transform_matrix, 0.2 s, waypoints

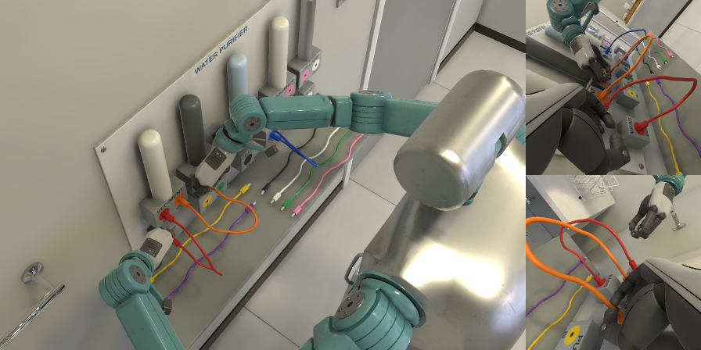R 530 64 1131, 26 -1 -97, 5 100 0, 0, tips 17 35 106, 19 55 107, 7 44 67. L 499 264 1140, 32 -14 -94, -24 95 -22, 3, tips 18 -34 105, 18 -60 106, 6 -44 73. Base. Camera -44 611 2273, 35 -47 -81, -80 -61 0
right matrix: -0.965 0.054 0.257 0.530 0.053 0.999 -0.014 0.064 -0.257 0.000 -0.966 1.131; gripper: 0.000; thumb: 0.017 0.035 0.106; index: 0.019 0.055 0.107; middle: 0.007 0.044 0.067
left matrix: -0.919 -0.236 0.315 0.499 -0.291 0.946 -0.142 0.264 -0.265 -0.222 -0.938 1.140; gripper: 0.003; thumb: 0.018 -0.034 0.105; index: 0.018 -0.060 0.106; middle: 0.006 -0.044 0.073
base: 0.000 0.000 0.000

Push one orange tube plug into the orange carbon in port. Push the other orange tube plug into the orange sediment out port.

right matrix: -0.965 0.058 0.256 0.523 0.057 0.998 -0.013 0.065 -0.257 0.002 -0.966 1.142; gripper: 0.008; thumb: 0.018 0.031 0.107; index: 0.018 0.064 0.107; middle: 0.007 0.044 0.071
left matrix: -0.875 -0.343 0.342 0.494 -0.401 0.909 -0.113 0.275 -0.272 -0.236 -0.933 1.111; gripper: 0.004; thumb: 0.017 -0.032 0.106; index: 0.018 -0.061 0.107
